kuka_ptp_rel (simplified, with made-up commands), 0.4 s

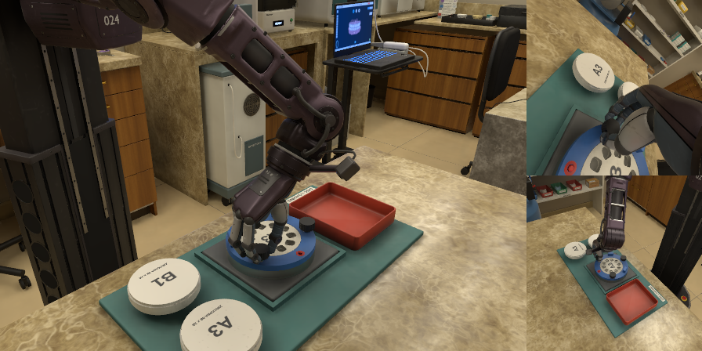R joints 90 17 -141 61 107 -81 163, 512 -236 66, 0 1 -100, -56 -83 -1, 15, tips 13 25 104, 21 53 105, 3 54 104, -8 34 53, -18 33 48. Torso joints 787. Base. Camera 699 -678 427, -34 82 -45, 92 39 0

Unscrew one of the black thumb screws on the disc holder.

PTP_REL {A1 5.89, A2 4.43, A3 -4.12, A4 22.64, A5 -26.22, A6 12.28, A7 -9.71}
GRIP(0.4)
SET_thumb({thumb_x -3.0, thumb_y -8.5, thumb_z 11.2})
SET_index({index_x 0.4, index_y 3.9, index_z 2.6})
SET_middle({middle_x 0.3, middle_y 3.9, middle_z 3.9})
SET_ring({ring_x 0.0, ring_y -0.1, ring_z -1.4})
SET_little({little_x 0.4, little_y 0.3, little_z -2.8})
SET_torso({t1 1.2})
